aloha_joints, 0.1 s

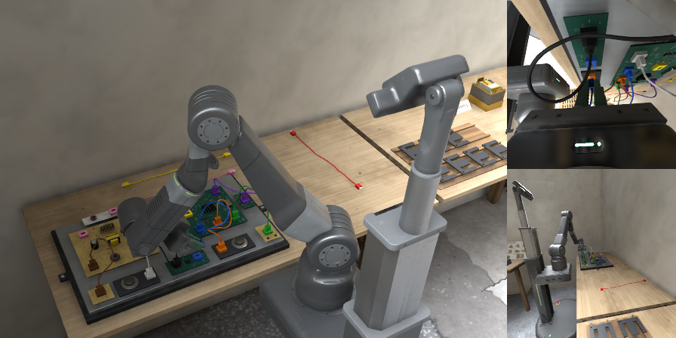R joints -65 45 100 -19 77 -14, 312 234 94, 3 -69 -72, 100 2 2, 9. Torso joints 444. Base. Camera -741 671 1206, 69 -39 -61, -48 -88 2
[-1.140, 0.778, 1.737, -0.326, 1.341, -0.249, 0.08, 0.444, 0.000, 0.000, 0.000]

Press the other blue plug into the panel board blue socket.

[-1.140, 0.777, 1.737, -0.326, 1.342, -0.250, 0.00, 0.444, 0.000, 0.000, 0.000]
